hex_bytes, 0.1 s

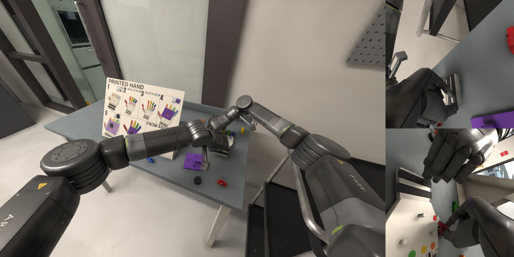R 113 446 520, -27 91 32, -85 -7 -52, 0, tips 14 39 124, 16 55 125, 7 44 66, -10 41 59, -21 41 54. L 117 445 407, -5 87 48, -99 1 -11, 5, tips 15 -32 125, 15 -62 125, 6 -44 74, -10 -40 66, -21 -40 60. Base. Head -14 32. Camera 471, 2 62 78, 100 -3 0

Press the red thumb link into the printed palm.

7E58007CB800800800FFF8008008008008008008008008008008008008008008007FC800808800800800F01800800800800800800800800800800800800800800800800800800800800
